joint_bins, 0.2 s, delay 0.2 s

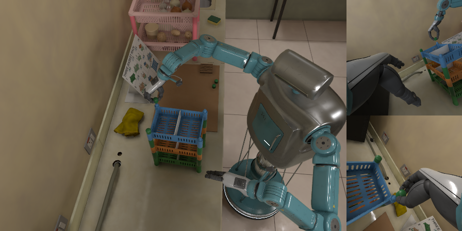R joints 112 43 -86 78 78 -80 37, 598 -278 395, 0 0 -100, 100 -4 0, 17, tips 16 29 124, 21 61 125, 4 61 125. L joints 57 55 -22 113 88 -65 17, 483 201 395, 18 -51 -84, -79 44 -43, 96, tips 16 13 123, 21 -104 125, 4 -107 125. Torso joints 415. Base. Camera 749 546 1418, -16 -56 -81, -93 35 -6

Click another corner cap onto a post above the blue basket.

125 131 128 133 126 130 131 4 128 130 128 128 126 128 128 127 128 128 128 128 128 128 128 128 255 128 128 128 128 128 128 128 128 128 128 128 128 128
